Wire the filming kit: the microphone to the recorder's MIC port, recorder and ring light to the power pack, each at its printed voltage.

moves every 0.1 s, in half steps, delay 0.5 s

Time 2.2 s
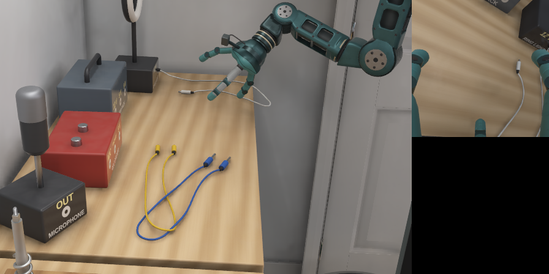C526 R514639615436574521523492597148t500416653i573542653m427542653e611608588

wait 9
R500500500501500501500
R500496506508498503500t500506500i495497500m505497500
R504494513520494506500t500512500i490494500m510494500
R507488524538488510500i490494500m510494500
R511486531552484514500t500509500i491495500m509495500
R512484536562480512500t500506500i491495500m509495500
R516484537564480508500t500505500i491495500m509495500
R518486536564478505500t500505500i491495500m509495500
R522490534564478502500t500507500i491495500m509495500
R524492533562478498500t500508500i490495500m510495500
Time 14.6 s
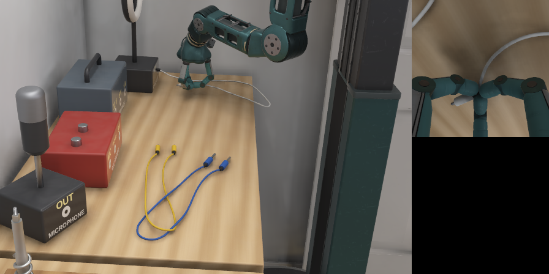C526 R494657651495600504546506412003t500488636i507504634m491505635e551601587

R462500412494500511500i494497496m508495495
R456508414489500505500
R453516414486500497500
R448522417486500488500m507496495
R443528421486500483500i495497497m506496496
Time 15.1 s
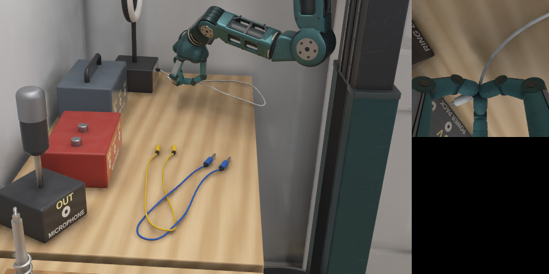C526 R486647628474596515542525413003t500488636i507504634m491505635e569599579

R439530431488500479500t500506497i496498497m506497496
R440530441490500476500
R454522458493500482500t500505497i497498498m505497497
R469514474496500487500i498499498m504498497
R486506488t500504498i499499499m503498498
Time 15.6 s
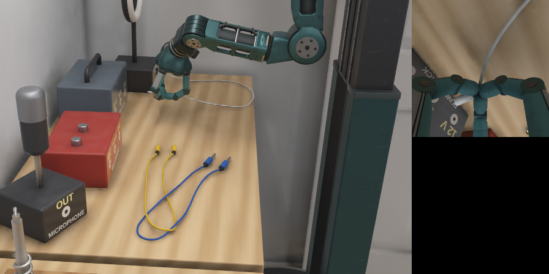C526 R475651608477597507542516411002t500488636i507504635m492505635e564600585

Rt500503499i499500500m502499499
hold
Rt500503498
hold
R497500497t500505497i498499498m504498497
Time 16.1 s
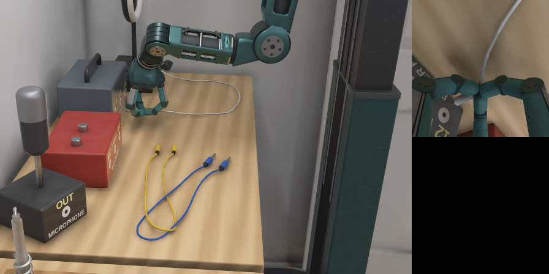C526 R463657596493600501544504410003t500488637i507504635m492505636e542600585

R492498494500498500500i497498497m505497496
R485498493t500506496m506497496
R480496491500498500500
R480498491500498500500
R483500497
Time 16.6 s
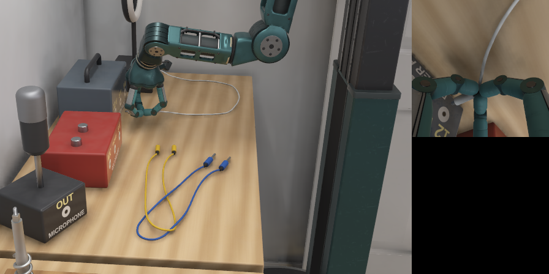C526 R463657595493600501544504410003t500488637i507504635m491505636e541600585

R486500500
R487498501
R489496500
R487496501
R484496501i496498497
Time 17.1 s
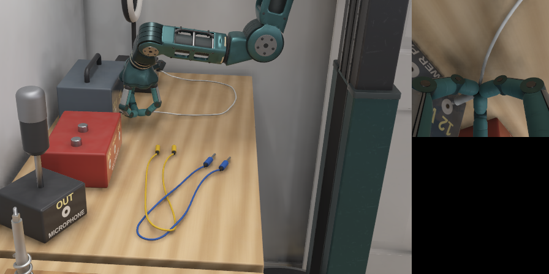C526 R459656594493600501545504411003t500488637i507504635m491505636e538599584

R482496501t500507496i495497496m507496495
R479498501t500508495i494496495m508495494
R476498501t500509494i492496494m509495493
R479498501i491495493m510494492
Rt500510493i490494492m511494491
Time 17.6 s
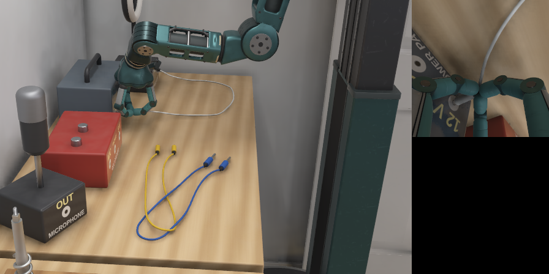C526 R457656594493600501545504411002t500489637i507504635m492505636e534599584

hold
hold
R484496501t500509494i492495493m510494492
R490496501t500503497i498499497m504498496
R496496501t500496499i506503500m496503499
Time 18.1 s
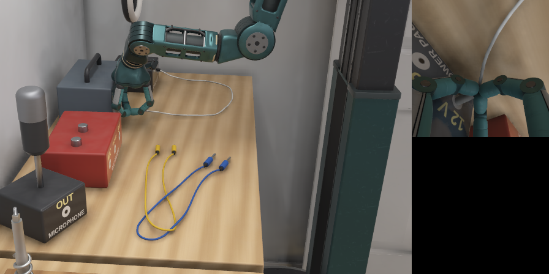C526 R455656594494600501545503411002t500489637i507504635m492505636e532598584

R501496501t500493500i509505501m492504500
R506496500t500493500i510506502m492505501
R510494499t500494501i506504502m493504502
R516488499499502501500t500498500m497502501
R518480496497504503500m500500501
R523474489494510511500t500501500
R526474481490518518500m501499500
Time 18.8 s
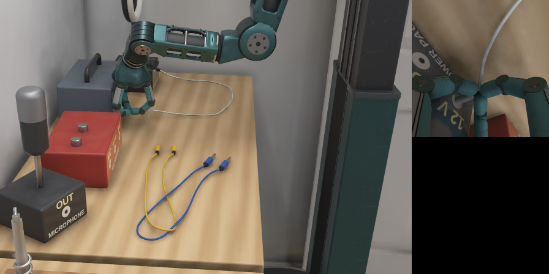C526 R455655594493600501545504411012t500484636i512507635m488507635e534599584

R529478472485526525500
R527480465483532531500
R526482458478534532500
R525484454474534531500
R522488451468534525500
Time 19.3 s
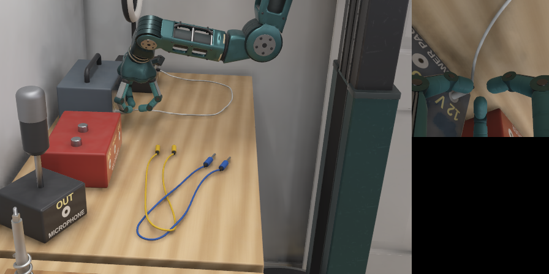C526 R460651592487599498541504409021t500481636i516509636m484509637e541600584

R519492448467532518500
R518496447467532509500
R516498442467534504500
R515502441468538495500
R514504442469540491500
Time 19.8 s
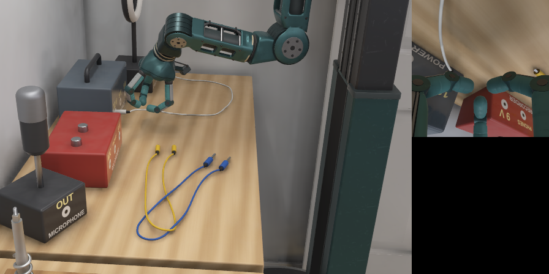C526 R465646583462592489516495401020t500481637i516509636m484509637e554601586

R511510448473540487500
R508514453476538484500
R506520460479538484500
R508520468483536486500
R505518479489528489500
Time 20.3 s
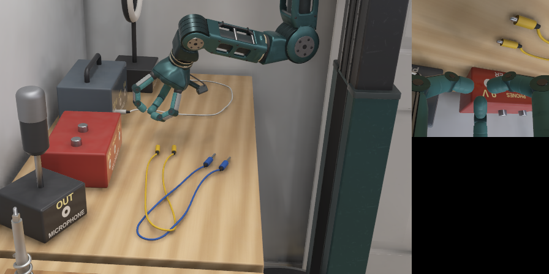C526 R470645567450584478482465408020t500481637i516509636m484509637e556601587

R503512489494518491500
R501506496497510494500
hold
R500500500
hold
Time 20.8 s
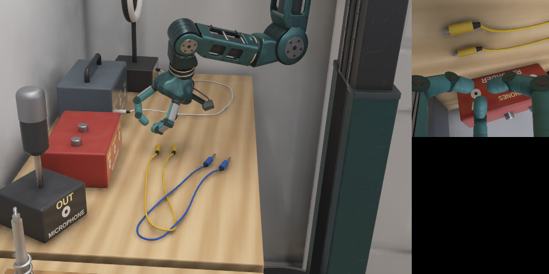C526 R473649557452585479451454426020t500481637i516509636m484509637e550601584

R500500500500498500500t500497500i502501500m497501500
R500502500501490504500t500496500i503502500m497502500
R501502499504482507500
R504504499507472510500
R503506500510464513500
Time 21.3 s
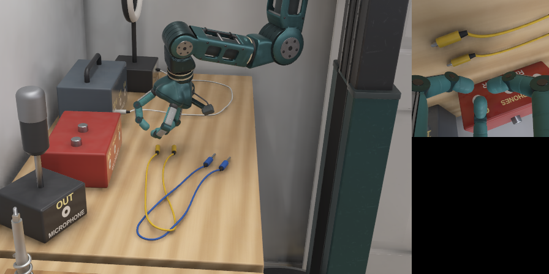C526 R473650555454587481443454432020t500481637i516509636m484509637e548601583

R504508499513458513500
R503508497517456514500
R504510496521452513500
R504512496524450513500
R504512496525450509500
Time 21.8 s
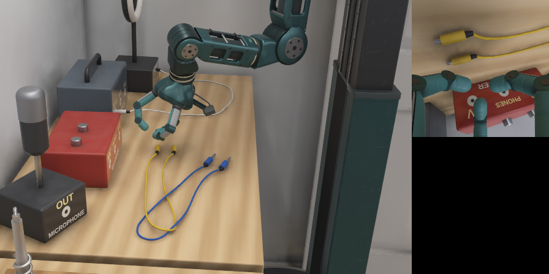C526 R473651555453585477456454422027t500478636i519511636m481511637e551601584

R504510496528454503500
R503510494530460493500
R500510494530464488500
R499508496529466481500
R499510496527468476500
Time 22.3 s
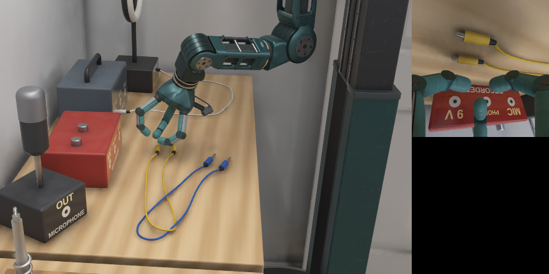C526 R474654554454584471498467406027t500478636i519511636m481511637e557601588

R499508496527468474500
R500510494527468471500
R499510496526468472500
R499512496522472476500
R500516497514480483500
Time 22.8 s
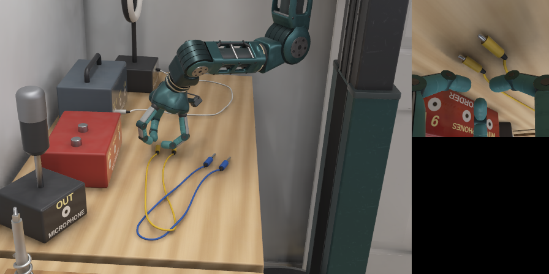C526 R475656553472594481531490405027t500478636i519511636m481511637e553601585

R501518499506490492500
R500520500
R501520501500500500500
R500516500
R500512500t500504500i498499500m503498500
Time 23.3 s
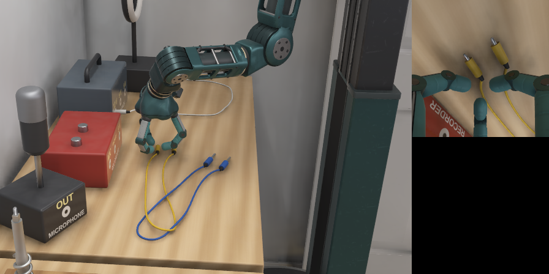C526 R476660552499600499555500417027t500478636i519511636m481511637e540599576

Rt500506500i496498500m504498500
hold
R501506504t500504500i496497500m499501501
Rt500504500i496497500
Rt500504500i496497500
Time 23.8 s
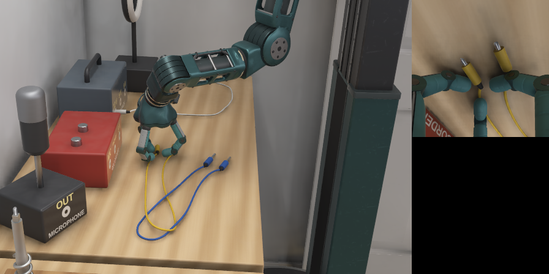C526 R476664552500600500556500417026t500478637i519511636m482510635e539599576

Rt500504500i496497500
Rt500499499i499500499
Rt500501499i497498498m503498500
Rt500503497i495497496m506497498
Rt500504498
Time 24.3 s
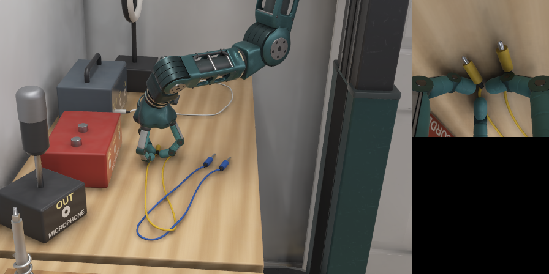C526 R476664552500600500556500417017t500485637i514508637m483510635e539599576

hold
hold
Rt500501500i498499500
Rm502499500
hold
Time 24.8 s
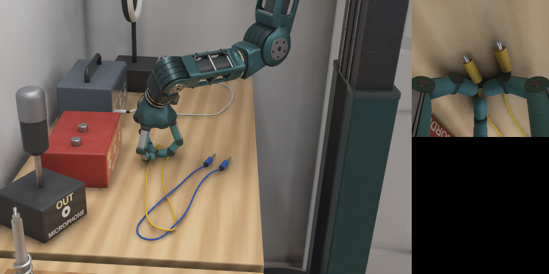C526 R476664552500600500556500417010t500488635i510506635m485509634e539599576

R501498501t500502500i498499499
R501494501500498500500
R503492497500490500500m502499500
R506492492500478500500t500503499i497498499m502499500
R509494486500466500500
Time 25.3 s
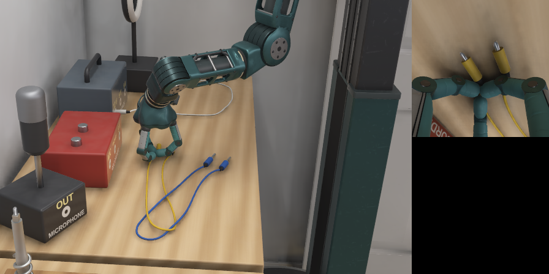C526 R476664552500600500556500417006t500490635i507504634m487508634e539599576

R510498482500456500500
R513500479500452500500t500504498i496498498m502499500
R513500479500452500500
R513500482500452500500
R512500483499452501500
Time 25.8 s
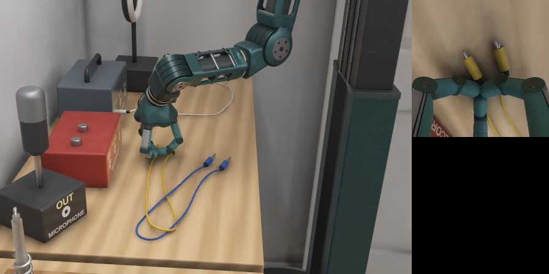C526 R477663551500600500565500424003t500490635i507504635m489506634e541600577

R512500483499454501500t500504498
R510500485500456500500t500503498i497498498m499500500
R510500487500456500500t500503499m499501501
R509500489499454499500i498499499m498501501
R507500493497452500500t500502499
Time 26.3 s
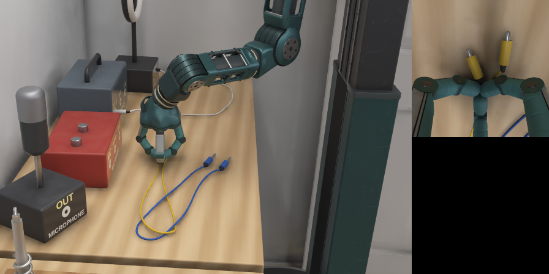C526 R480663546500600501591500458002t500491636i507504636m491505634e546600580

R506500497499452501500i499499499m498501501
R504500501500452500500
R504500504500454500500m499501501
R501502504500460500500i499500500
R503506503500470500500
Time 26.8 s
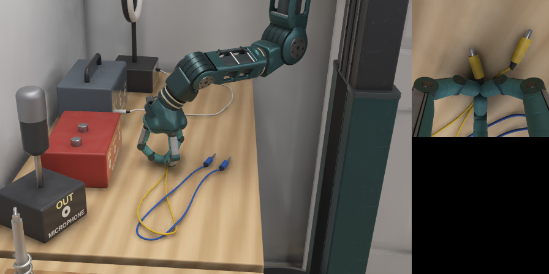C526 R482663543500600500600500498002t500491637i507504636m490506634e551601584

R501508501500484500500t500501499
R501508501500494500500
R500506500t500498500i503502500m498501501
Rt500492500i508505500m494503501
Rt500488500i512507500m492504501
